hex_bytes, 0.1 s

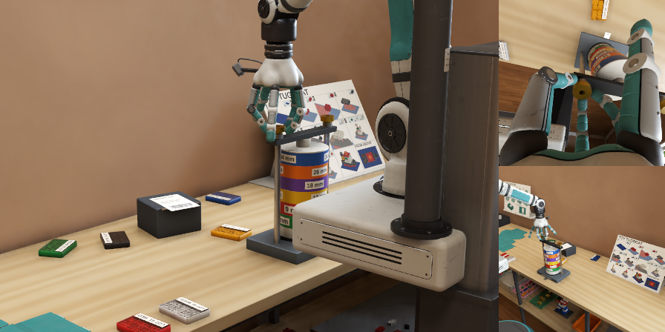R 62 355 1731, 0 100 0, 99 0 12, 33, tips 0 -25 145, 99 -32 140, 13 20 146, -13 20 146, -89 -29 145. Base. Camera 646, 0 25 97, 100 0 0

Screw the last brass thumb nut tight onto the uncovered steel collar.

8008008007F87FD581C408008008008347F37D981080E8068008008007C37EC7D8800800800
